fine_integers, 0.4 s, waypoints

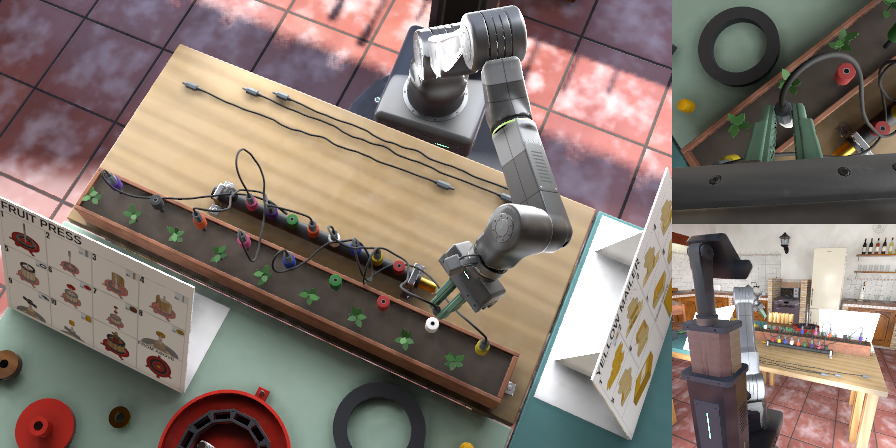R 703 187 205, 48 -34 -81, -62 -78 -4, 14. Base. Camera 1107 189 1519, -34 -16 -92, -36 93 -3
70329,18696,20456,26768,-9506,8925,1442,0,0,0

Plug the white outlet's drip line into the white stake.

70576,18774,16917,25943,-8035,10687,0,-3,-2,0
